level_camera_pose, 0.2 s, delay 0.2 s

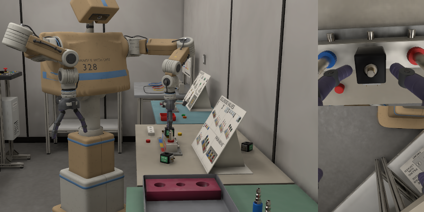R -362 409 1556, 0 100 -1, 71 0 70, 126, tips 0 -74 146, 0 74 147. L 58 472 1916, 0 100 1, 6 1 -100, 51, tips 0 34 146, 0 -33 146. Base. Camera 1426, 0 19 98, 100 -1 0
R409602639500600499571500570126t500500500i500500500 L514618729500600501506501400051t500500500i500500500 B500500500

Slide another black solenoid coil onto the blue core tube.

L515607735500600501524501403066t500508500i500491500
